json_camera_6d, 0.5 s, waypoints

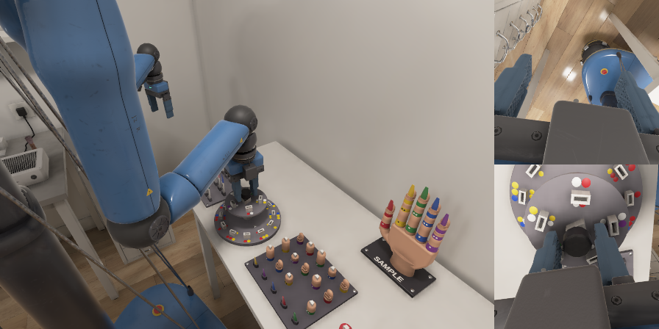R -4 79 800, 5 81 58, -89 30 -34, 39. L -345 -216 1157, 5 81 58, 76 35 -55, 94. Base. Camera 634, -5 -81 -58
{"right": {"position": [-0.004, 0.079, 0.800], "rotation": [0.444, 0.503, -0.742, -0.895, 0.295, -0.335], "gripper": 0.039}, "left": {"position": [-0.345, -0.216, 1.157], "rotation": [0.650, -0.468, 0.599, 0.758, 0.347, -0.552], "gripper": 0.094}, "base": [0.000, 0.000, 0.000]}

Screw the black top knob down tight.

{"right": {"position": [-0.004, 0.079, 0.800], "rotation": [0.998, -0.068, 0.009, 0.047, 0.577, -0.815], "gripper": 0.039}, "left": {"position": [-0.345, -0.216, 1.157], "rotation": [0.650, -0.468, 0.599, 0.759, 0.348, -0.551], "gripper": 0.094}, "base": [0.000, 0.000, 0.000]}
